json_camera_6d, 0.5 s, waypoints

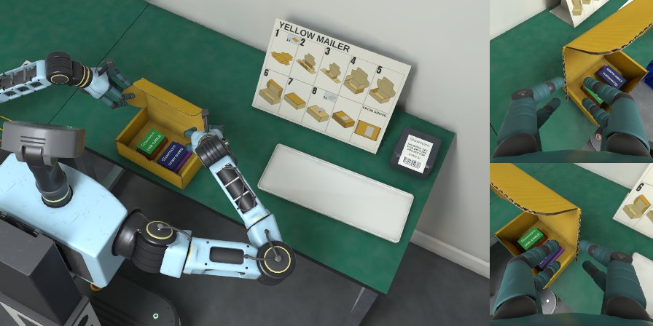R -113 -76 1790, -16 -23 96, 98 -13 13, 27, tips 19 -25 131, 19 18 129, -19 25 131, -19 -25 131. L -343 -203 1854, 64 20 74, 30 82 -49, 26, tips 18 25 131, 19 -18 130, -19 -25 131, -19 25 131. Base. Camera 1692, 4 -51 -86
{"right": {"position": [-0.113, -0.076, 1.790], "rotation": [-0.097, -0.964, -0.248, 0.983, -0.132, 0.131], "gripper": 0.027, "thumb": [0.019, -0.025, 0.131], "index": [0.019, 0.018, 0.129], "middle": [-0.019, 0.025, 0.131], "ring": [-0.019, -0.025, 0.131]}, "left": {"position": [-0.343, -0.203, 1.854], "rotation": [0.706, -0.533, -0.466, 0.298, 0.821, -0.487], "gripper": 0.026, "thumb": [0.018, 0.025, 0.131], "index": [0.019, -0.018, 0.130], "middle": [-0.019, -0.025, 0.131], "ring": [-0.019, 0.025, 0.131]}, "base": [0.000, 0.000, 0.000]}

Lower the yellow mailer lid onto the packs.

{"right": {"position": [-0.059, -0.053, 1.795], "rotation": [-0.302, -0.770, -0.562, 0.763, -0.549, 0.343], "gripper": 0.033, "thumb": [0.019, -0.025, 0.131], "index": [0.019, 0.024, 0.131], "middle": [-0.019, 0.026, 0.131], "ring": [-0.019, -0.025, 0.131]}, "left": {"position": [-0.385, -0.232, 1.885], "rotation": [0.522, -0.329, -0.787, -0.221, 0.839, -0.498], "gripper": 0.033, "thumb": [0.018, 0.025, 0.131], "index": [0.019, -0.025, 0.131], "middle": [-0.019, -0.025, 0.130], "ring": [-0.019, 0.025, 0.131]}, "base": [0.000, 0.000, 0.000]}
